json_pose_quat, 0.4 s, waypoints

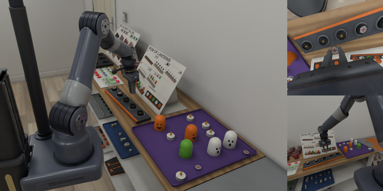R 397 373 105, 11 2 -99, -26 97 -1, 23. Base. Camera 108 -792 738, 26 84 -48, 96 -28 2
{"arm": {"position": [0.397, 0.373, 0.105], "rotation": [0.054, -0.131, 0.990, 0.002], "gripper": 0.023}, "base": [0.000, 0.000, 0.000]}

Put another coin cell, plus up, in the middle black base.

{"arm": {"position": [0.370, 0.402, 0.088], "rotation": [0.053, -0.131, 0.990, 0.004], "gripper": 0.017}}
